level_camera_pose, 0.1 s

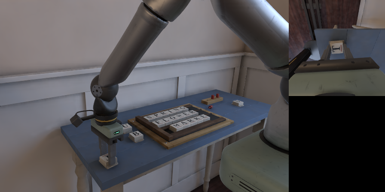R -108 388 572, 0 100 0, -64 0 77, 39. Base. Camera 1212, 0 31 95, 100 -1 0
R473597393500600500436500577039 B500500500

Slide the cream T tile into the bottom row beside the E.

R473591393500600500437500577030
